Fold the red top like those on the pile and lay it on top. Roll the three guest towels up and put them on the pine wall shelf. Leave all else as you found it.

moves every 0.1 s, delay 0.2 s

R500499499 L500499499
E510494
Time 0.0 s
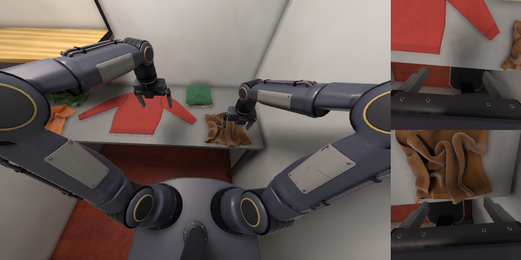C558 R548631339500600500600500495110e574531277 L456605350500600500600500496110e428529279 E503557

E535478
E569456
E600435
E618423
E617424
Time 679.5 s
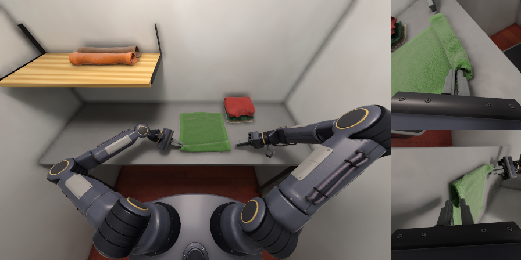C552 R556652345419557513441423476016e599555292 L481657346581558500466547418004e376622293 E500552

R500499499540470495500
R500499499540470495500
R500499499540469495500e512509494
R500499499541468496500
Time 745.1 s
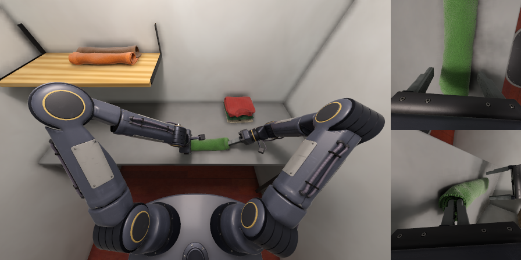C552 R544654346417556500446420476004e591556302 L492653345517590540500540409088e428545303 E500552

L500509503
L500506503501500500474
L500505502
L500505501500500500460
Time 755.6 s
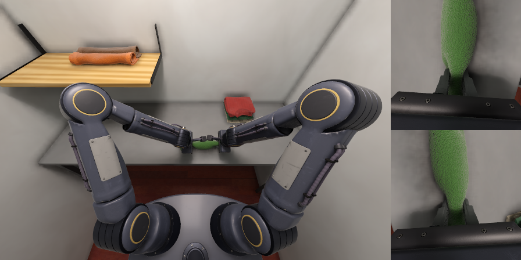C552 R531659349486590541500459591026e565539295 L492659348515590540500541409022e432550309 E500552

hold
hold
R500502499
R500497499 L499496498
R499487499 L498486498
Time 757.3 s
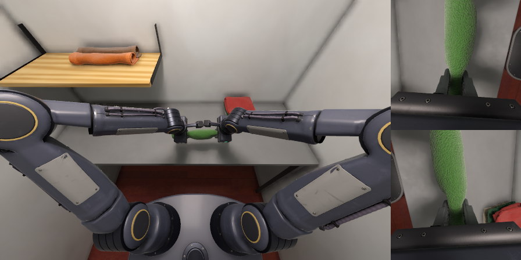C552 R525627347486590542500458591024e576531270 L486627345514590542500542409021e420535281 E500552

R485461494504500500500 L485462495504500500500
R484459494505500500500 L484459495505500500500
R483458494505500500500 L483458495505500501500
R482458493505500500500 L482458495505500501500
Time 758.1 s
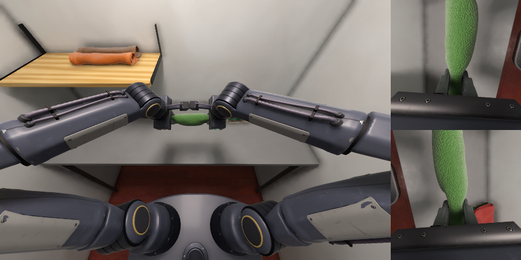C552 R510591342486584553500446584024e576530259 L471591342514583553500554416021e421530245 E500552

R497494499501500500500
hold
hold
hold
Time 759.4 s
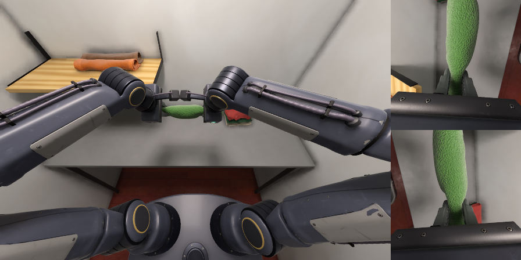C552 R508585341486582555500444583024e576531259 L469584341514582555500556417021e423531241 E500552

R501478499e500479500 L500478499e501478500
R501478499e500478500 L500478499e501478500
R500478499e500479500 L500478499e500478500
R500478499e500478500 L500478499e500478500
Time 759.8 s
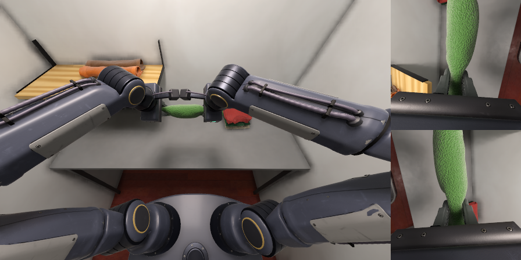C552 R508585341486582555500444583024e576530259 L469584341514582555500556417021e423530240 E500552

R500478499e500478500 L500478499e500478500
R500478499e500478500 L500479499e500478500
R500480499e500478500 L500481499e500478500
R500488499e500482501 L500487499e501481500
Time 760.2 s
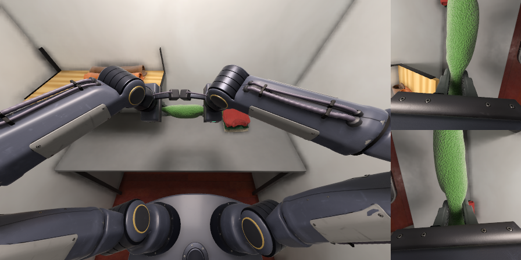C552 R508585341486582555500444583024e576530259 L469584341514582555500556417021e423530241 E500552

R500495499
hold
hold
hold
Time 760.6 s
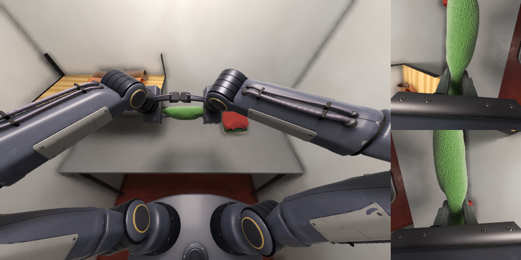C552 R508587341486582555500444583024e576530259 L469586341514582555500556417021e423530241 E500552

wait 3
B500501500
B500507500
B501516500
B501526500
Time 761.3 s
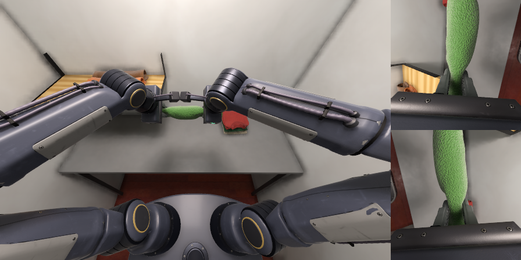C552 R508586341486582555500444583024e575530259 L469586341514582555500556417021e422530241 E500552

B501536500
B501545500
B502554501
B502561501
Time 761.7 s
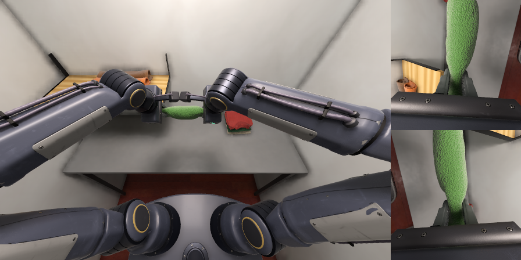C552 R508586341486582555500444583024e575530259 L469586341514582555500556417021e422530241 E500552

B503566501
B503569500
B503570500
B502572500
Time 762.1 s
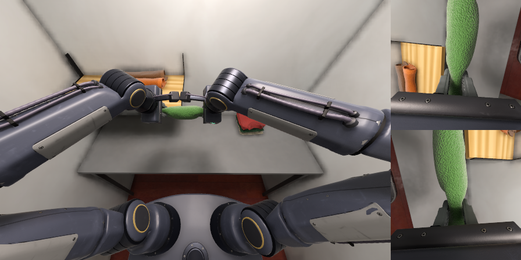C552 R508586341486582555500444583024e573530259 L469586341514582555500556417021e419530241 E500552

B502574501
B502572501
B503566500
B503562500
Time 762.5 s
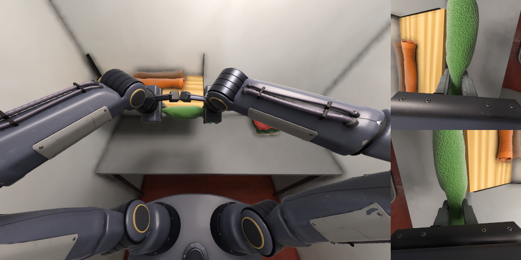C552 R508586341486582555500444583024e577530259 L469586341514582555500556417021e423530241 E500552

B502554500
B501548501
B501539500
B501529500
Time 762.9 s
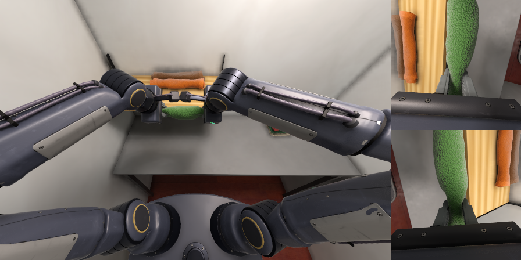C552 R508586341486582555500444583024e574530259 L469586341514582555500556417021e421530240 E500552

B501518500
B501509500
hold
hold
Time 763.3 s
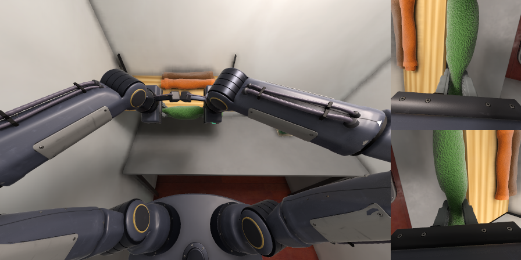C552 R509586341486582555500444583024e577530259 L469586341514582555500556417021e423530241 E500552

hold
hold
R500499517 L500499517
R501500535 L501499535
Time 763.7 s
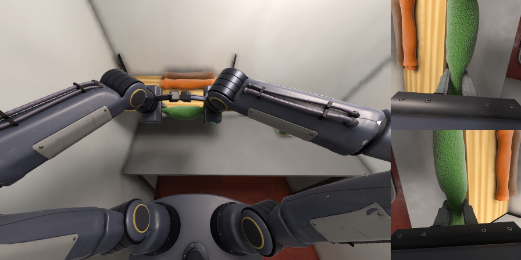C552 R508586341486582555500444583024e576530259 L469586341514582555500556417021e423530241 E500552

R501501547 L500501547
R501501544 L500501544
R501500540 L501500540
R501499537 L501500537
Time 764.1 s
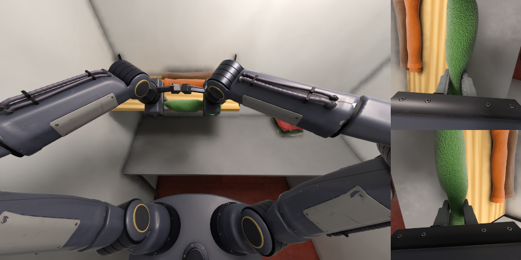C552 R508587357486583555500445583024e573531271 L469586357514582555499556417021e418531259 E500552

R501500536 L500500536
R501501534 L500501534
R501501532 L501501532
R501500531 L501501531
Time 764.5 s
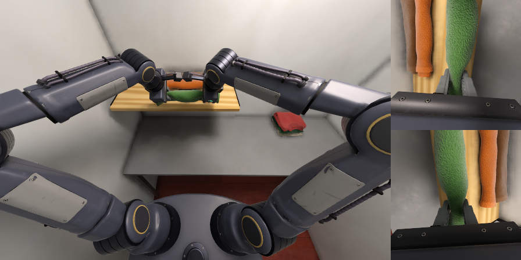C552 R508587371486583555500445583024e570533282 L469587371514582555499556417021e416535276 E500552

R501501529 L501501529
R501502527 L500502528
R501504526 L500504527
R500505525 L500506525
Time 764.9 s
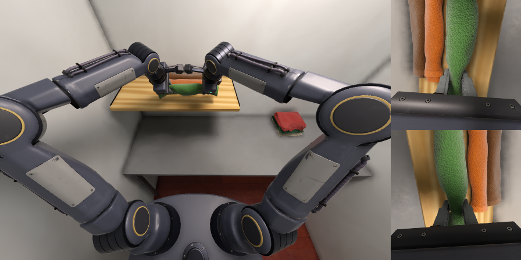C552 R509588383486582555500445583024e566537292 L470588384514582555499556417021e417540287 E500552

R500509525 L500508524
R500511522 L500510522
R501511517 L500511517
R501511511 L501511511
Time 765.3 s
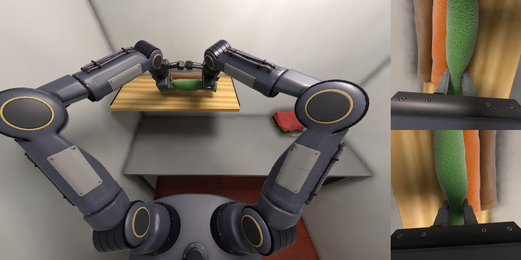C552 R509592395486582555500445583024e563541299 L469592396514582555500556417021e420544296 E500552

R501510505 L501510505
R501509500 L500509501
R501508497 L500509498500500500500
R500508497499501500500 L500509496499500500500
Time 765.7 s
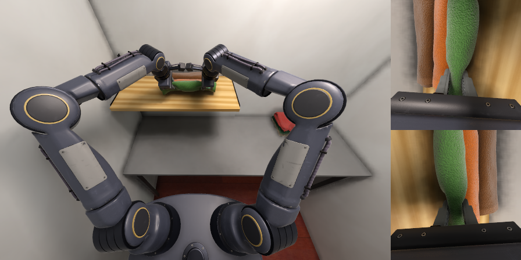C552 R509596399486582555500444583024e563543302 L470596399514582555499556417021e420546299 E500552

R500508495 L500509495
R500509493498500500500 L500509493499500500500
R500508490 L500508490498500500500e495502500
R500507488498500500500 L500507488
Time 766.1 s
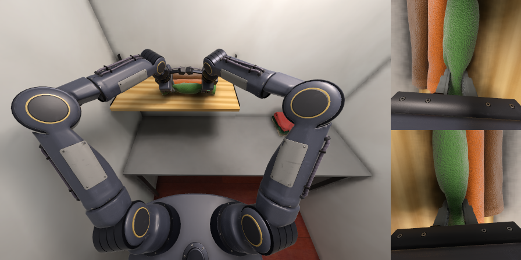C552 R509600397486583554501445584024e563543302 L470600398514583554499555417021e419546299 E500552

R500505491 L499505491
hold
R501502498
hold
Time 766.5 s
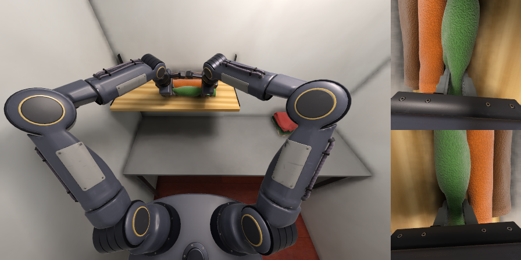C552 R509602395486584553501446584025e564542301 L469602395514583554499554416022e418546298 E500552

R501502498499500500510 L500501499498500500508
R500501497498500500505 L500500498497500500500
R500499496496500500517 L500499497496500500520
R500498496495500500500 L500498495496500500500
